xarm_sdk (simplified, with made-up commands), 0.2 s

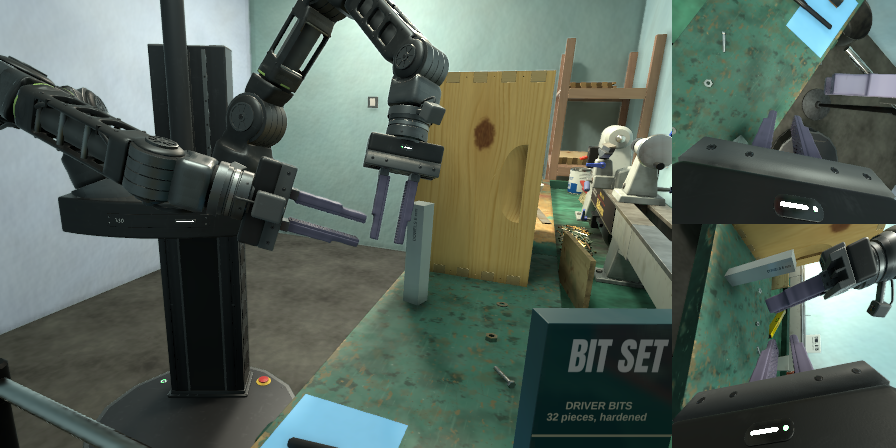R 509 391 178, -11 95 -30, -10 29 95, 22. L 445 449 151, 26 -19 -95, -6 -98 18, 26. Camera 1087 350 335, -97 3 -25, 3 100 2
right.set_servo_cartesian([509.4, 390.8, 178.0, 107.8, 3.8, -172.3])
right.set_gripper_position(169)
left.set_servo_cartesian([445.0, 448.9, 151.2, 169.4, -15.3, -0.6])
left.set_gripper_position(202)

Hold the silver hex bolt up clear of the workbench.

right.set_servo_cartesian([518.0, 410.4, 173.6, 102.5, 4.6, -172.7])
left.set_servo_cartesian([477.8, 484.4, 127.1, 172.5, -13.4, 1.1])
